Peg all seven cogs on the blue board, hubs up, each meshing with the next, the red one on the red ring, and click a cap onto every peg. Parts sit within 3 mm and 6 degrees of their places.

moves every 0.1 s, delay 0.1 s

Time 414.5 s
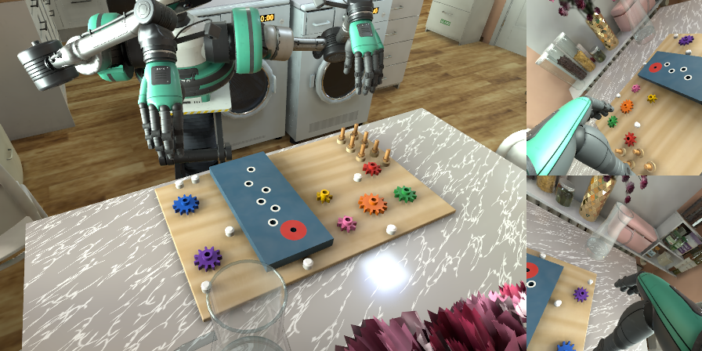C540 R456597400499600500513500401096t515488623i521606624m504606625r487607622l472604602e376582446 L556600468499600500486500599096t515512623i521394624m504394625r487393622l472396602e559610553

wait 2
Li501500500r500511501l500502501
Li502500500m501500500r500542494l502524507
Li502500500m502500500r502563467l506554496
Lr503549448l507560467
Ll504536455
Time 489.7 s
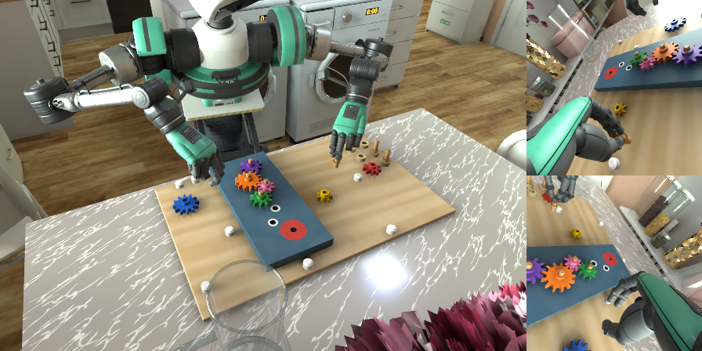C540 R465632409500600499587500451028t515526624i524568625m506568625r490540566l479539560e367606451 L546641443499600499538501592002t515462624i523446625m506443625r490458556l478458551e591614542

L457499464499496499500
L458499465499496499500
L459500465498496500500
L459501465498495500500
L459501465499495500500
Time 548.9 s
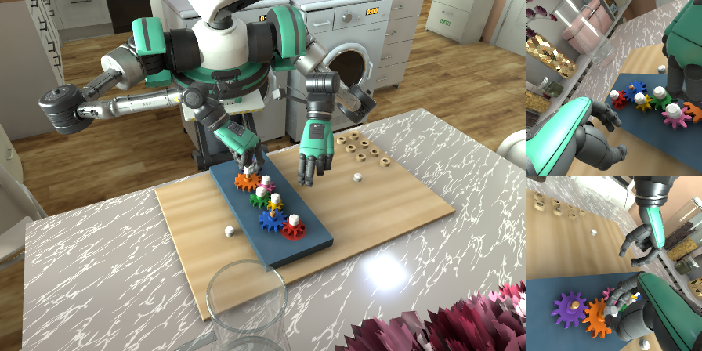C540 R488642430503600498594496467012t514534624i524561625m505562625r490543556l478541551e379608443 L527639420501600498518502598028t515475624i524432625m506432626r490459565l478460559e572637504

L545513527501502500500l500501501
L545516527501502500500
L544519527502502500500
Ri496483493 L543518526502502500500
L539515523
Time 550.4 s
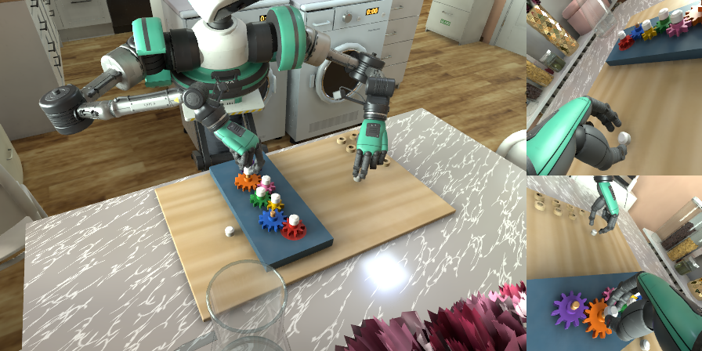C540 R488642430503600498594496467013t514534624i522561625m505562625r490543556l478541551e379608443 L564654442500600501523499597028t515475624i524432625m506432626r490460566l478461560e586628545

R499507500 L500509500
R499509500 L500506500t500497500i500503500m500504500
R500510501 L500504500t500495500i500505500m500506500
R500510501 L500503500t500495500i500505500m500506500
R500513500 Lt500495500i499505500m500506500
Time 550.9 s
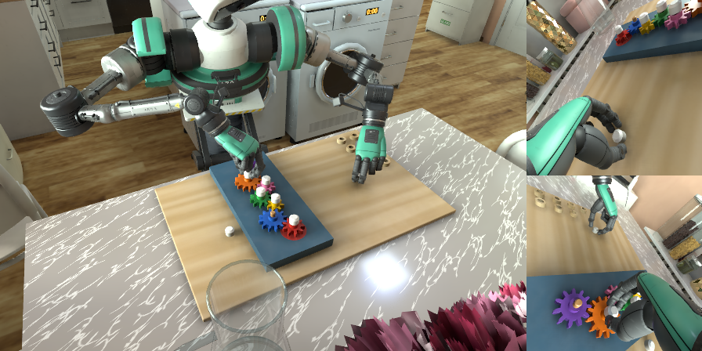C540 R488646430504600498594496467013t513534624i522561625m505562625r490543556l478541551e379610443 L564658442500600500523500597023t515473624i524435625m506435626r490460566l478461560e586629545

R499515500 Lt500496500i499505500m500506500
R499514500t506532485i499484494m501486494 Lt499501500i500505500m500501499
R499513500 Lt500493498i500503499m500504498
R499505500 Lt502479493i499508497m499510495r500499498l501499498
R499493499t502530486i498490495m499483492 Lt503467486i497512494m499515493r500500497
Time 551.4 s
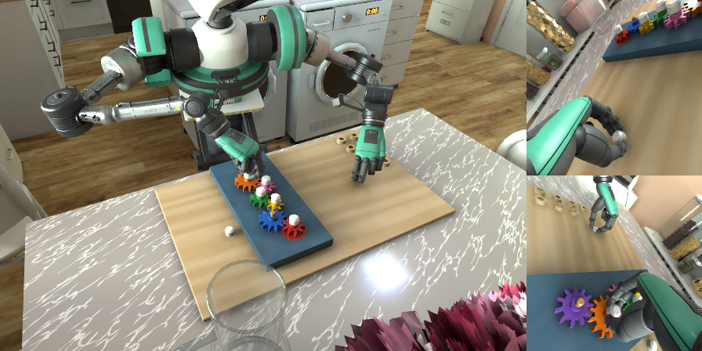C540 R488648430504600498594496468009t516536623i523557624m506563625r490543556l478541551e379611443 L564658442500600500523500597016t515471625i524440626m506440625r490460566l478461560e586629546

R500490499 Lt504466485i497514494m499516492r500500497l501500497
R500489500t501525489i498493497m500483492l500501500 Li497515494r500500497l500500497
Rt501528487i498491497m501481491 Lr500500497
Rt499521491i499494498m501484493 Li497516494r500500497l500500498
R500499500t499519493i499495499m500485494 Lr500500497l500499498
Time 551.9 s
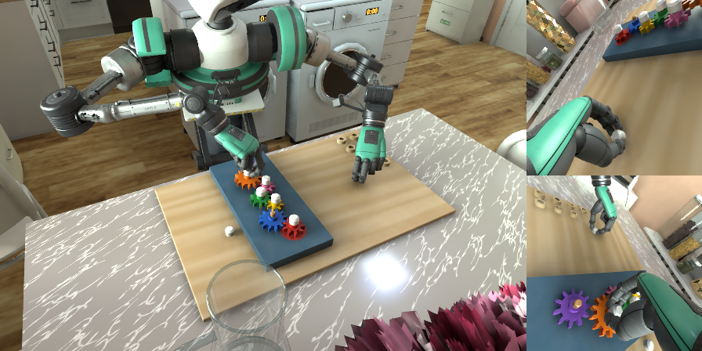C540 R488645430503600498594496467008t517537623i523557624m506564625r490543555l478542551e379610443 L564658442500600500523500597013t516468624i524440625m506440625r490460561l479460556e586629545

Rm499485493
Lt503469486r500499498l500499498
hold
hold
R500504500t499516494i499496499m500488495 Lr499499498l500499498
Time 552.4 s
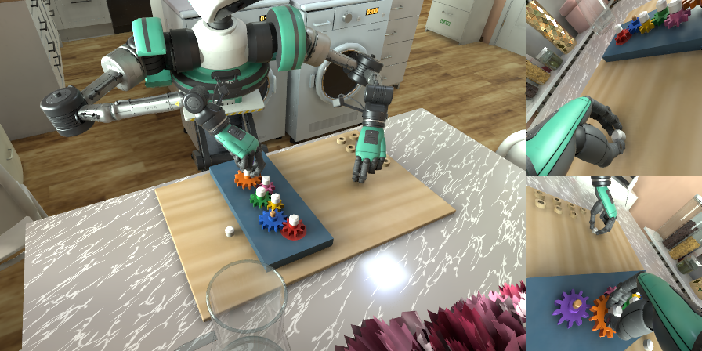C540 R488644430503600498594496467009t516536624i523556624m505564625r490543555l478542551e379610443 L564658442500600500523500597013t516468624i523439625m506440625r490459558l478459553e586629546

R500508500t499506498i500499499m500495498 L500499501
R500507500t500499500i500501500m500501500 L500494501
Rt500499500i500501500m500501500 L499487500r500498499
R500499500t500499500i500502500m500502500 L493477500500502500500
R500498500t500498500i500503500m500502500 L485469500500504500500
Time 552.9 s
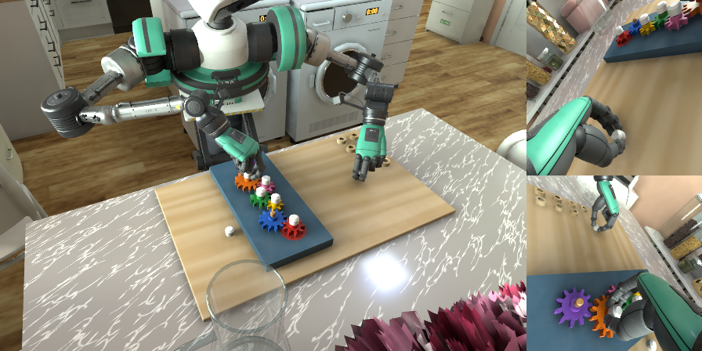C540 R488647430503600498595496468013t516534624i523557624m505565626r490543555l478542551e379611443 L564656442500600500523500597013t516468624i523439625m506440625r490458556l478458551e586628545

R500493500t500494500i500507501m500505500r500499501l500500501e500494499 L470467500500507500500
R500489500t500493500i500509501r500498504l501498503 L458472501500510501500
R499486499500501500500m501502499l501498506 L449482502499512501500
R499487497500502500500m501498499r500499506l500499503 L445491503499513501500
R497492488500505500500t500498500m501498500l501498503 L444497503499513501500
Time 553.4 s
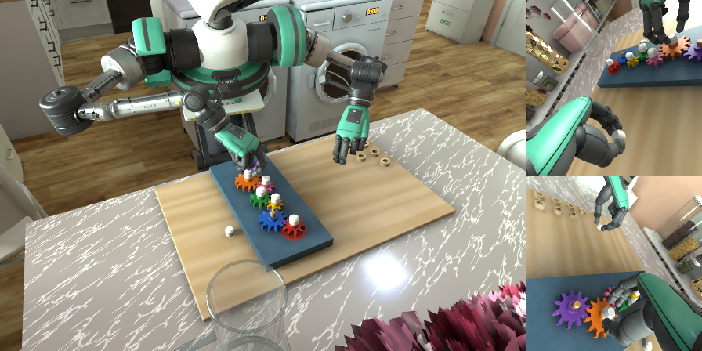C540 R488643430503600498594496467027t516527624i523567625m506570625r490541559l478540554e379608443 L548642442500600500537500593013t516468624i523439625m506440625r490457555l478458551e587628536

R494497477500509501500r500500502l501499503 L444499502499513501500
R491500465501514501500r500500502l501499503 L444500502500513501500
R489501457501517501500r500500502 L444499502500513501500
R488507453501518501500r500500502l500500501 L444499502499513501500t502469486i498517493
R487513453500519501500r500500502e502500499 L445500503499513501500
